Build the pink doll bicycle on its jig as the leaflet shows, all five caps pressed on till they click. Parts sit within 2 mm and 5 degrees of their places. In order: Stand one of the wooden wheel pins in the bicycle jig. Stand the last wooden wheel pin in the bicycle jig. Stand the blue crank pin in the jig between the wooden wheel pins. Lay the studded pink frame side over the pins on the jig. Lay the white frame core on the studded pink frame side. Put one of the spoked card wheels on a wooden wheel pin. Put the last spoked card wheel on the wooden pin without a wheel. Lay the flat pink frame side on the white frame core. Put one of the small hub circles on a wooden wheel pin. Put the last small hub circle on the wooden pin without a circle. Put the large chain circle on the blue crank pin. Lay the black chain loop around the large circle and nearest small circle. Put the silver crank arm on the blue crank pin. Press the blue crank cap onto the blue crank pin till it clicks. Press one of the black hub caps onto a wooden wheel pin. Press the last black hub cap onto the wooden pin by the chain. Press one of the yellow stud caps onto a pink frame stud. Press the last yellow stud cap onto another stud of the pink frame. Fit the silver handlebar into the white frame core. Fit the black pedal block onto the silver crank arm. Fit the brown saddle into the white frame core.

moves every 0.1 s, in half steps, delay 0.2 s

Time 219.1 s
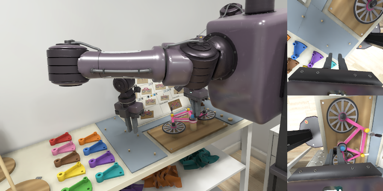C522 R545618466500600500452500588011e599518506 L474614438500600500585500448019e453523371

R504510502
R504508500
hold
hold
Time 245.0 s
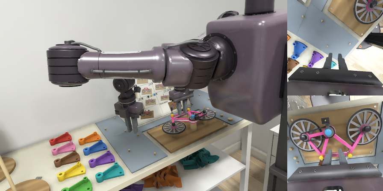C522 R532626485500600500410500456020e597526506 L474614438500600500585500448019e453523371

R500506504
R500502504
R500500504
hold
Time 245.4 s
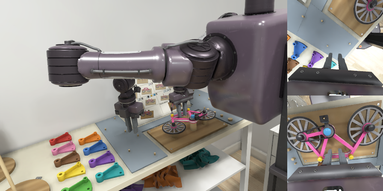C522 R532628486500600500410500456020e596527506 L474614438500600500585500448019e453523371

hold
hold
hold
R504496496
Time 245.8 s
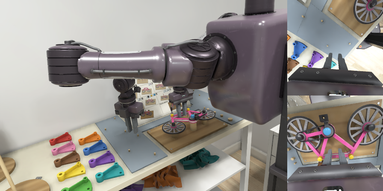C522 R532628486500600500410500456020e596528506 L474614438500600500585500448019e453523371

R505490493
R505480493
R506470495500500500520
R504446498e502468496
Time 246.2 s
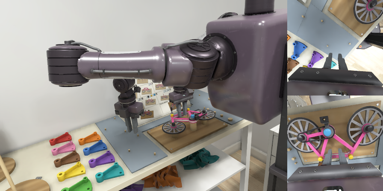C522 R532626485500600500410500456020e597526506 L474614438500600500585500448019e453523371

R504422498e505440491
R509408493e515426488
R522408485e524422485
R547428470e537436490
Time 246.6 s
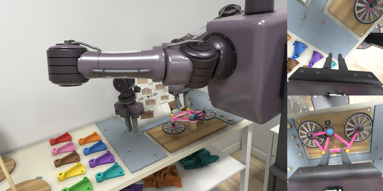C522 R533611485500600500410500456040e599515505 L474614438501600500585500448019e453523371

R566456458e546464499
R564482460e539488506
R549494470
R524500483
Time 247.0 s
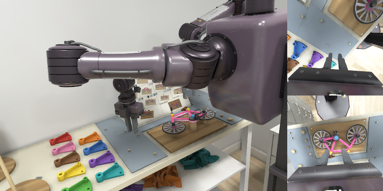C522 R544600477500600500410500456040e609505504 L474614438500600500585500448019e453523371

hold
R502500498
hold
hold
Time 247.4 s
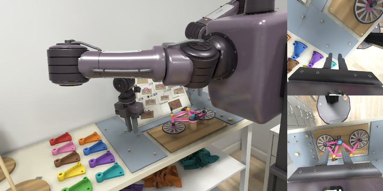C522 R547600475500600500410500456040e610505505 L474614438501600500585500448019e453523371

hold
R489486511500520500484e495490494
R473476525500542500500e488476485
R461480533500554500500e478484486
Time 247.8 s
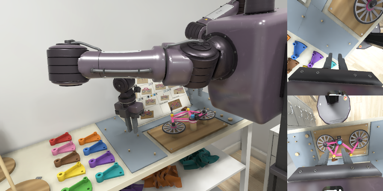C522 R546599476500600500407500462040e610504504 L474614438500600500585500448019e453523371

R456492537500560500500e471502495
R456504541500562500500
R458516539500562500500
R465532530502564500500
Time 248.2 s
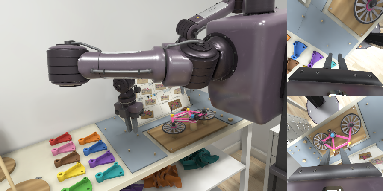C522 R536597484500600500400500506024e605503502 L474614438500600500585500448019e453523371

R476546521502564500500
R489556511502562502500
R498562504500564502500
R502564500500564502500e487548508
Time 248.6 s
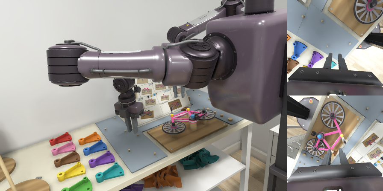C522 R530606490501600500415501552024e599512504 L474614438500600500585500448019e453523371

R504562500500562500500e489544505
R504554498500554500500
R502546498502542500500
R502526498502524500500
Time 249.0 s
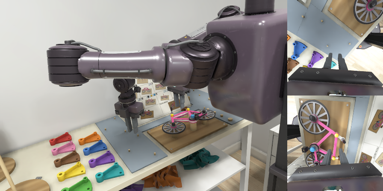C522 R530620490500600499447501585024e597522506 L474614438500600500585500448019e453523371

hold
hold
hold
hold
R502510500
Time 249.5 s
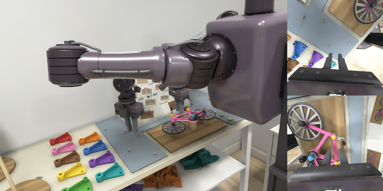C522 R530624490501600500457500590024e596525506 L474614438500600500585500448019e453523371

R502520500
R504522500
R504518500
R502510500
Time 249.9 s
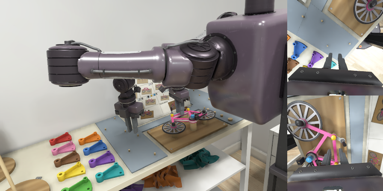C522 R530627490501600500457500590024e595527506 L474614438500600500585500448019e453523371

hold
hold
R504498498500500502483
hold
hold
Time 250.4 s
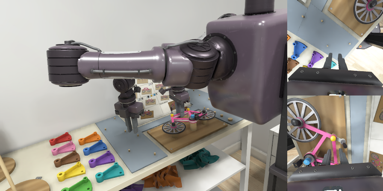C522 R530629490500600500456500590024e595528506 L474614438500600500585500448019e453523371

R502500500
hold
hold
hold
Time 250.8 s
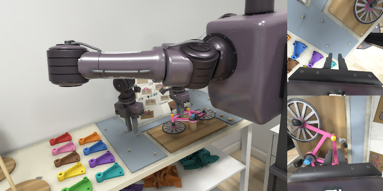C522 R530629490500600500456500590009e596528506 L474614438500600500585500448019e453523371

R502498500500500500497
R502498498
R502498498500500500497
R502498498500500500497
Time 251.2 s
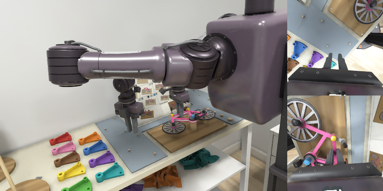C522 R530629490500600500456500590009e595528506 L474614438500600500585500448019e453523371

R502498500500500500497
R502498500500500500497
R502500500500500500497
R502500500500500500514
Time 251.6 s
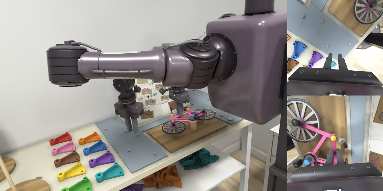C522 R530629490500600500456500590009e595528506 L474614438500600500585500448019e453523371

hold
hold
hold
hold
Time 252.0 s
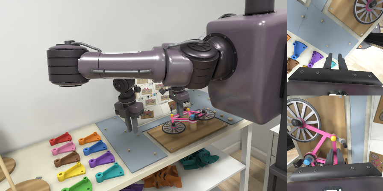C522 R530629490500600500456500590023e595528506 L474614438500600500585500448019e453523371

R504498498
R504494498
R502476500
R502456500500500500517
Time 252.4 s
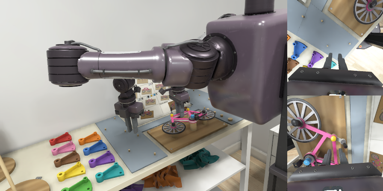C522 R530628490500600500456500590023e595528506 L474614438500600500585500448019e453523371

R504432498e508456497
R509416491500498500500e509430491
R515406474498496500500e515424488
R525408459498496500500e520422484
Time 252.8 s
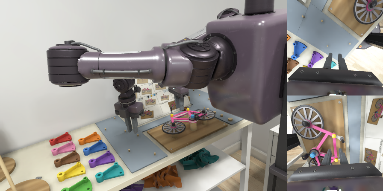C522 R530615489500600500456500590033e597518505 L474614438500600500585500448019e453523371

R542422449500496500500e531438488
R555444449500496500500e537452492
R554484466e532468494
R542512483498498498500e520490500
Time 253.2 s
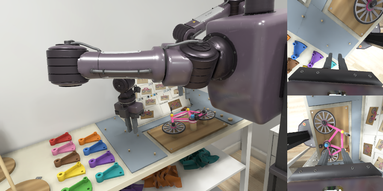C522 R538598479500600501453499588040e605504503 L474614438501600500585500448019e453523371

R523514493
R508504497500498500500
hold
hold
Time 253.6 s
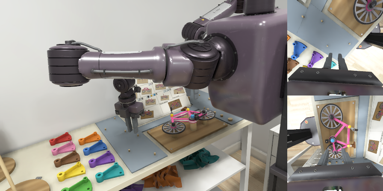C522 R544600477500600500452500588040e608502503 L474614438501600500585500448019e453523371

hold
hold
hold
hold
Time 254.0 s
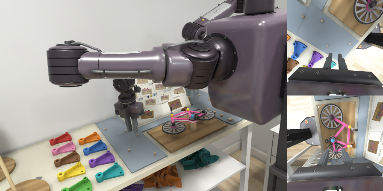C522 R544600477500600500452500588040e608502503 L474614438500600500585500448019e453523371

R502498500
hold
hold
hold
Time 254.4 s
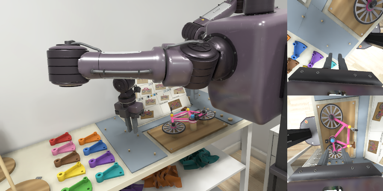C522 R544600477500600500452500588040e608502503 L474614438500600500585500448019e453523371

hold
hold
hold
hold
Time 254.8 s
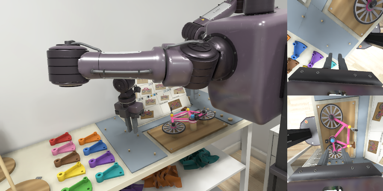C522 R544600477500600500452500588040e608502503 L474614438500600500585500448019e453523371

done
